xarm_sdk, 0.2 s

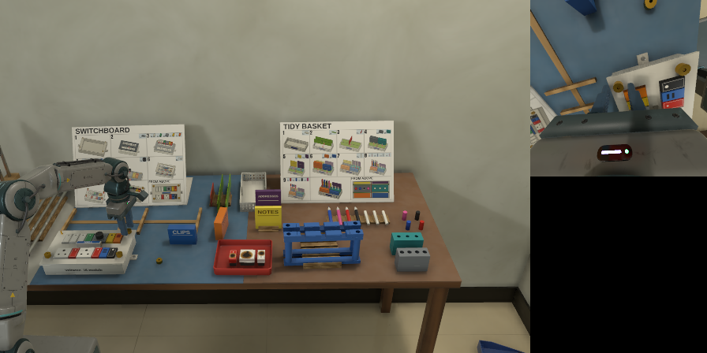R 177 556 75, 1 0 -100, -16 -99 0, 32. Base. Camera 726 -670 1064, -6 84 -54, 100 6 -2
arm.set_servo_cartesian([177.2, 556.1, 74.7, 179.9, -0.4, -9.4])
arm.set_gripper_position(251)
base.move(0.0, 0.0, 0.0)

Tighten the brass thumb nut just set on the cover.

arm.set_servo_cartesian([178.0, 555.7, 74.4, 179.9, -0.4, 23.1])
